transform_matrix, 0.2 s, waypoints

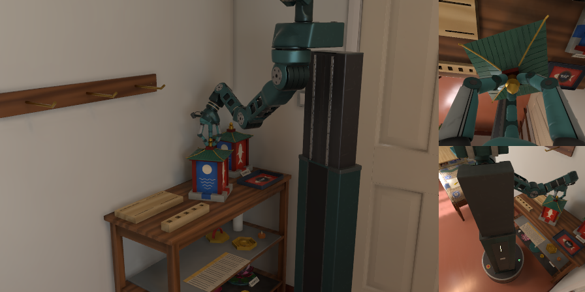R 113 -531 255, 0 0 -100, -100 0 0, 20, tips 0 -17 150, 17 10 151, -16 9 151. Base. Camera 1048 1234 782, -47 -84 -26, -87 49 -1
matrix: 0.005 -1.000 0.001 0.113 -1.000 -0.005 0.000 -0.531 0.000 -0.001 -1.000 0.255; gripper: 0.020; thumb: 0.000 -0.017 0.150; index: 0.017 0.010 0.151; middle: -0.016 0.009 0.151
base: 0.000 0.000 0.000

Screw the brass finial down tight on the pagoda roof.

matrix: -0.100 -0.995 0.001 0.114 -0.995 0.100 0.000 -0.531 0.000 -0.001 -1.000 0.254; gripper: 0.005; thumb: 0.000 -0.008 0.145; index: 0.000 0.000 0.142; middle: -0.001 0.000 0.142
